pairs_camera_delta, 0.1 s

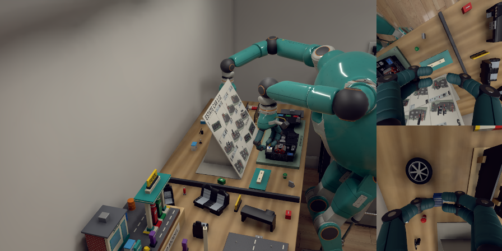R 208 -89 1981, 5 89 45, 96 8 -28, 11, tips 0 -17 130, 12 12 131, -12 12 131. L 289 81 1380, 7 89 45, -76 34 -56, 23, tips 0 21 129, 12 -19 131, -12 -19 131. Base. Camera 1688, -6 -89 -46

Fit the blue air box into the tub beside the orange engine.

R: position x=+19 y=-37 z=-31 rotation rx=+0.3 ry=+4.0 rz=+2.0 grip=-11 thumb thumb_x=+0 thumb_y=+8 thumb_z=-4 index index_x=+0 index_y=-7 index_z=-3 middle middle_x=+0 middle_y=-7 middle_z=-3 | L: position x=+0 y=+0 z=+0 index index_x=+0 index_y=+0 index_z=+0 middle middle_x=+0 middle_y=+0 middle_z=+0 | base forward=+0 left=+0 turn_left=+0.0
